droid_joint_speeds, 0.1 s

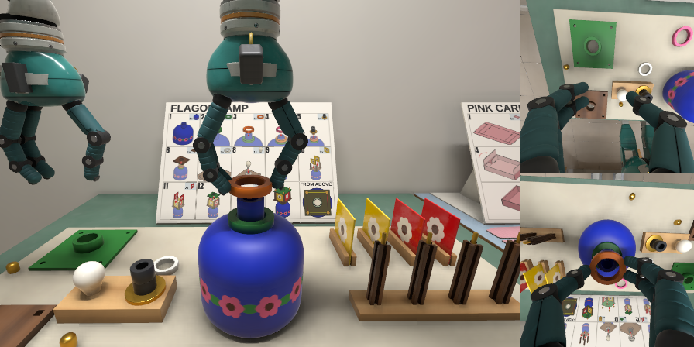R joints 104 34 -74 87 93 -90 -20, 482 12 189, 0 1 -100, -10 100 1, 45, tips 0 -32 145, 12 31 146, -12 30 146. L joints 95 69 -75 90 -84 86 -47, 532 271 183, 0 0 -100, 0 -100 0, 53, tips 0 36 146, 12 -35 146, -12 -35 146. Torso joints 452. Base. Head 0 17. Camera 199 0 281, 96 0 -30, 0 -100 0

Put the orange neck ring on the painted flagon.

[-0.04, 0.01, -0.01, 0.02, -0.03, 0.03, 0.00, 0.76, 0.000, 0.000, 0.000, 0.000, 0.000, 0.000, 0.000, 0.000, 0.000, 0.00, 0.00, 0.00, 0.00, 0.00, 0.00, 0.00, 0.58, 0.000, 0.000, 0.000, 0.000, 0.000, 0.000, 0.000, 0.000, 0.000, 0.000, 0.000, 0.000, 0.00, 0.00, 0.00]
